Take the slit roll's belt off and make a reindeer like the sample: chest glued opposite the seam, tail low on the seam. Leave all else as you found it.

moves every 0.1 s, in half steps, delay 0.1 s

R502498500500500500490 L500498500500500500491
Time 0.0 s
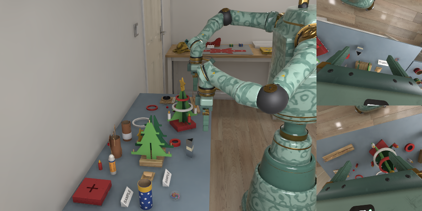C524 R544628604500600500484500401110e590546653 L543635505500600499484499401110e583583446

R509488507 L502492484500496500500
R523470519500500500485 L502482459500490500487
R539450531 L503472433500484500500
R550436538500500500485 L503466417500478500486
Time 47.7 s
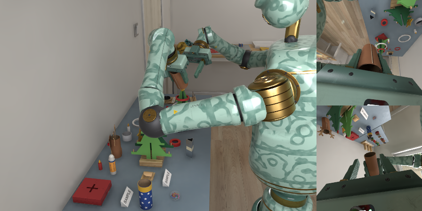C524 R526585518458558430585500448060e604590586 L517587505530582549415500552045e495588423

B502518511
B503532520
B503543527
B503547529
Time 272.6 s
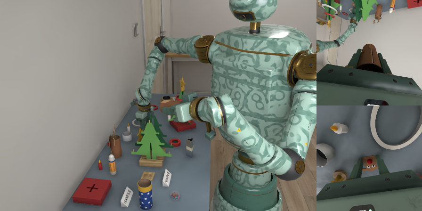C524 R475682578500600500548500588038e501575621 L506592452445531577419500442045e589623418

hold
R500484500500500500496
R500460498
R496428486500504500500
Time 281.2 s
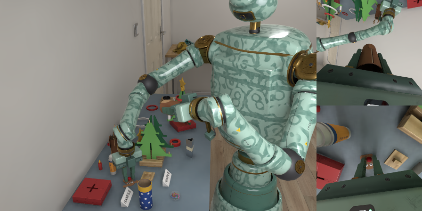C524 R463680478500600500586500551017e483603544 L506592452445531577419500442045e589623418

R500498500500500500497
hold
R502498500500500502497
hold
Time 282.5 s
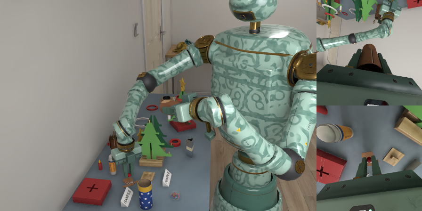C524 R463675478500600500586500551014e482600545 L506592452445531577419500442045e589623418

hold
hold
hold
R502498500
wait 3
R500476498
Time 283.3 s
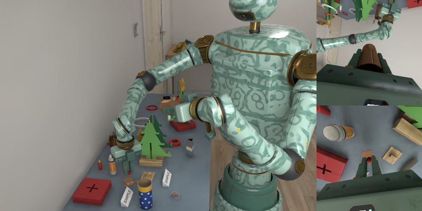C524 R463673477500600500586500551014e481599545 L506592452445531577419500442045e589623418

R497452492496502501500
R492434473478512499500
R488432455457520496500
R484428440445526493500
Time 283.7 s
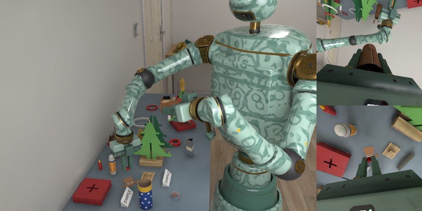C524 R462663474500599489589505546014e479595550 L506592452445531577419500442045e589623418

R483428436440528492500
R483426434440526490500e498502541
R481424436442524488500
R481422438442522486500
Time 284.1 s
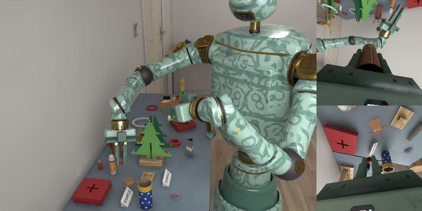C524 R459649462500589454595514527014e478596557 L506592452445531577419500442045e589623418

R481422438441522482500
R481420438441520480500
R484422440443518480500
R488438455453514484500
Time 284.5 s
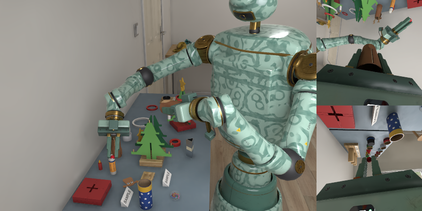C524 R454631448500559419600507505014e480601560 L506592452445531577419500442045e589623418

R492458471468510488500
R496480486483504494500
hold
R500500500
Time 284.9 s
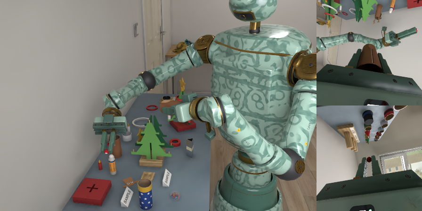C524 R452623442499542409600500498014e482604559 L506592452445531577419500442045e589623418

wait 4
R502498500
hold
hold
hold
R497514523516500500500
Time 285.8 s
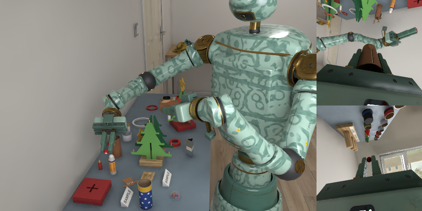C524 R452623442498542409600500498014e482604559 L506592452445531577419500442045e589623418

R494528545534500499500
R489538566548502499500
R487546579556502498500
R485548585561500500500
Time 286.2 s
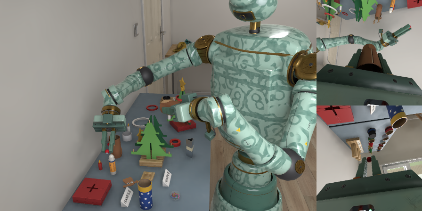C524 R451629452498564423600500498014e479598561 L506592452445531577419500442045e589623418

R486548587564500499500
R486546589564500499500
R486544589564500499500
R488542588564500499500
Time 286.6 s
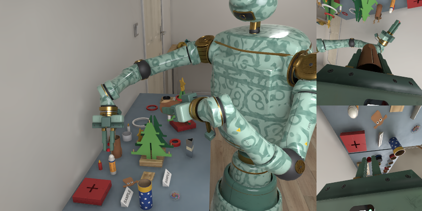C524 R447641472499593463600500498014e476589560 L506592452445531577419500442045e589623418

R487538585560500498500
R491530568548500499500
R494518545532500500500
R499508524518500500500
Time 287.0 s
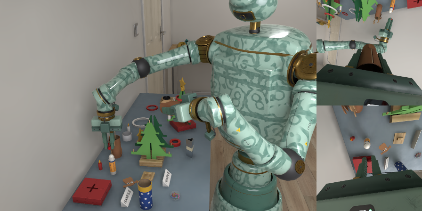C524 R445648486500600497600500498014e475586554 L506592452445531577419500442045e589623418

hold
hold
R500500500
hold
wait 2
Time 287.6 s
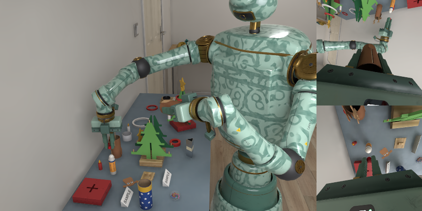C524 R445648487500600500600500498014e475585553 L506592452445531577419500442045e589623418

R499512510
R497526521
R495536521
R496538515
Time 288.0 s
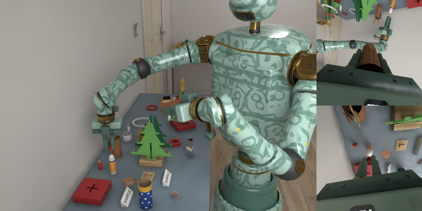C524 R444653490500600500600500498014e476588555 L506592452445531577419500442045e589623418

R499530506
R500520502
R502508500
hold
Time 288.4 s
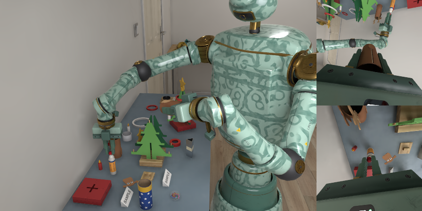C524 R444658491500600500600500498014e476590555 L506592452445531577419500442045e589623418

hold
hold
hold
R500502500
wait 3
R502482500
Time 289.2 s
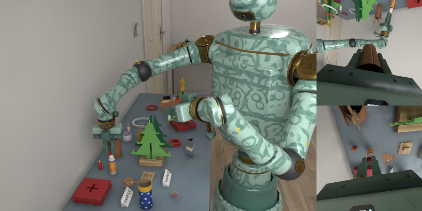C524 R444658491500600500600500497014e476590555 L506592452445531577419500442045e589623418

R503462494498500500500e493476505
R505450465480500501500
R511450436458500500500
R515450419445500499500
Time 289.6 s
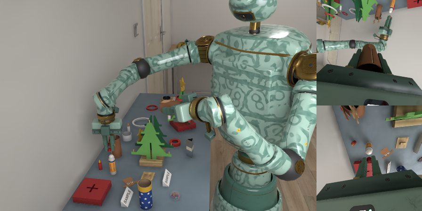C524 R445650486499600490600500497014e475587556 L506592452445531577419500442045e589623418

R516450413441500500500
R516450411442498502500
R516448409440498502500
R516448411439500500500
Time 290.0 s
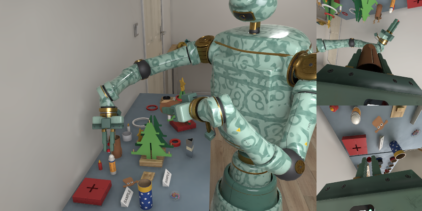C524 R448640468499587452600500498014e476590562 L506592452445531577419500442045e589623418

R516446411437500501500
R516444411438500503500
R517444415442500502500
R513456436454500500500
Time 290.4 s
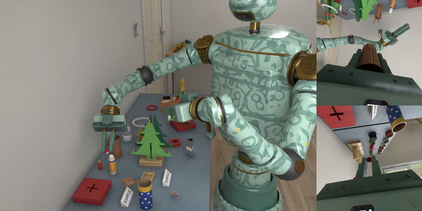C524 R451628450498559419600500498014e479598562 L506592452445531577419500442045e589623418

R508472458468500500500
R505486479482500500500
hold
hold
